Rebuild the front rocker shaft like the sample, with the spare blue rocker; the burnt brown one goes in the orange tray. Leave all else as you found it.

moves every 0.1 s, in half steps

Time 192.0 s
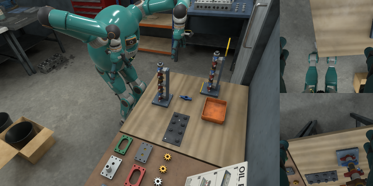C542 R460641447500600500556500583126t500425646i512574647m488574647e389561458 L546639493501600500445500417126t500575645i512426647m488426647e560590566

Lt500499500i500501500m500501500
R500488500500492500500e493508496 L500490500t500491500i500509500m500509500
R500470500500480500500e486520488 L500472500t500488500i500512500m500512500
R500446500500466500500e483522488 L500450500500502500500t500489500i500511500m500511500
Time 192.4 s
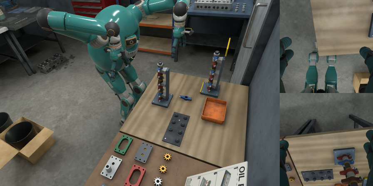C542 R460636447500600500547500588126t500425646i512574647m488574647e387563457 L546635493501600500445500417111t500565646i512436647m488436647e560588566

R500424500500452500500e486518494 L500432500t500492500i500511500m500511500
R499408501500442500500e492516491 L500418500500502500500t500494500i500511500m500511500
R499400501500436500500e500512489 L501410499500502500500t500494500i500511500m500511500
R498400504500434500500e509504489 L499404499500504500500t500494500i500511500m500511500e466436493
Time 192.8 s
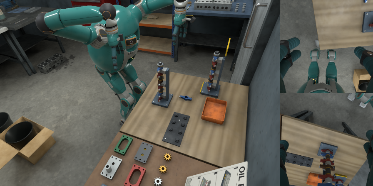C542 R460615447500600499504501600126t500425646i512574647m488574647e385566455 L546617493500600499443500418090t500557646i512449647m488449647e556580565

R497406508500432500500e516502488 L496406498t500493500i500511500m500511500e456426495
R497422523500432500500e517500489 L482414492500502500500t500492500i500511500m500511500e454436489
R495444544499434501500e513496496 L461438485500504500500t500492500i500511500m500511500e457460478
R494468552499442501500 L452464482t500491500i500512500m500512500
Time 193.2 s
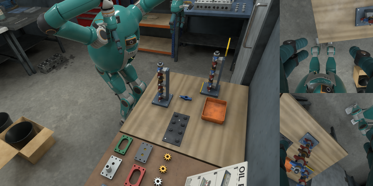C542 R459600454500600499455501589126t500425646i512574647m488574647e388567453 L540600491500600500441500419068t500547646i512463647m488463647e547567562

R496488548501458501500 L457486483t500491500i500512500m500512500
R498498532501476501500 L473496489t500491500i500505500m500505500
R500502514500490500500 L489500494t500489500i500505500m500505500
Lt500488500
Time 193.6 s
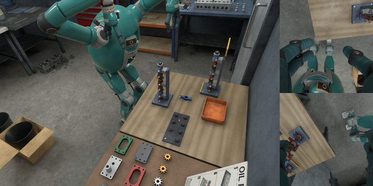C542 R458599460500600499441501581126t500425646i512574647m488574647e388566453 L535599489501600500441500419047t500535646i512471647m488471647e543566559

L500500500500502500500t500495499i500506499m500506499
Lt500481494i500517495m500517495
Lt500493498i500505499m500505499
Lt500500501i500496501m500496501 B501498501
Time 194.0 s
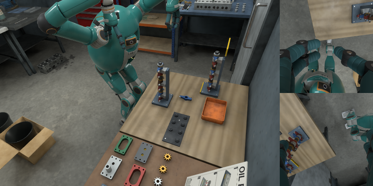C542 R458599460500600499441501581126t500425646i512574647m488574647e388566453 L535599489501600500440500420024t500522643i512481645m488481645e543566559

B503494503
Li500494501 B505488505
B508482508
B510477510
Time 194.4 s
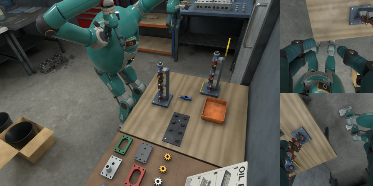C542 R459599454500600499440501580126t500425646i512574647m488574647e389566447 L536599484501600500442500419036t500527645i512474646m488474646e543566555

Lm500499500 B512473512
B514469514
B515467515
B515466515
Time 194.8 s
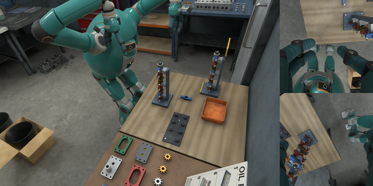C542 R462600440500600499436501577126t500425646i512574647m488574647e392566431 L537599473501600500445500416036t500527646i512474646m488474647e541566545

B516465515
B515466515
B514468515
B513471513
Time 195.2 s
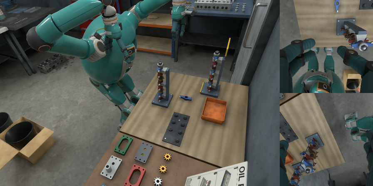C542 R465600424500600499433501574126t500425646i512574647m488574647e396566412 L538599461501600500449500414036t500527646i512474646m488474647e539566533

R500498503 L500500503 B512475511
B509480509
B507485507
B504491504
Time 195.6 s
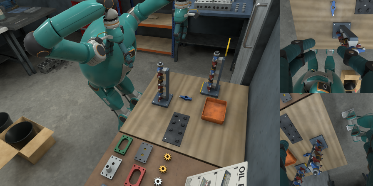C542 R467599416500600499431501572126t500425646i512574647m488574647e399566401 L539600455501600500451500413036t500527646i512474646m488474647e538566526

hold
hold
hold
hold
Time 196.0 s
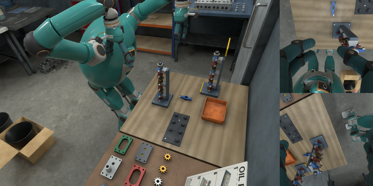C542 R467599416500600499431501572126t500425646i512574647m488574647e399566400 L539599455501600500451500413036t500527646i512474646m488474647e538566525

hold
L506518494
L512536492
L517558486500498500500
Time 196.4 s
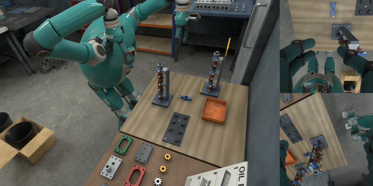C542 R467599416500600499431501572126t500425646i512574647m488574647e399566400 L541605454501600500451500413036t500527646i512474646m488474647e539568525

L520576481
L518590478
L516596476
L513598476
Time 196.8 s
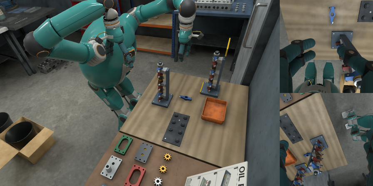C542 R467599416500600499431501572126t500425646i512574647m488574647e399566400 L545625449501600500452500412036t500527646i512474646m488474647e543577523

L513596476
L513596476
L513598476
L513598476
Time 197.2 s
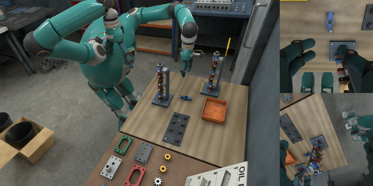C542 R467599416500600499431501572126t500425646i512574647m488574647e399566400 L548646443500600500452500412036t500527646i512474646m488474647e545589518

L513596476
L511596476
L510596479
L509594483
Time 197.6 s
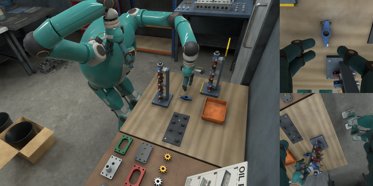C542 R467599416500600499431501572126t500425646i512574647m488574647e399566400 L551668438500600500452500412036t500527646i512474646m488474647e544601513

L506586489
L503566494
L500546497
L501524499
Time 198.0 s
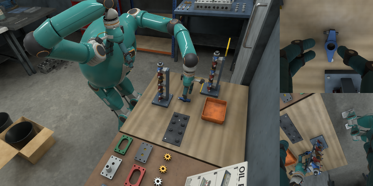C542 R467599416500600499431501572126t500425646i512574647m488574647e399566400 L551681437500600500452500412036t500527646i512474646m488474647e542610510

L500508500
hold
hold
L490500487498490504500
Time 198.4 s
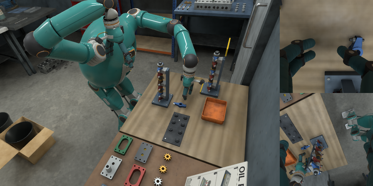C542 R467599416500600499431501572126t500425646i512574647m488574647e399566400 L551681437500600500453500412036t500527646i512474646m488474647e542611510

L481498474498476510500
L470498462495466515500
L464498454494460520500
L469498458494462517500
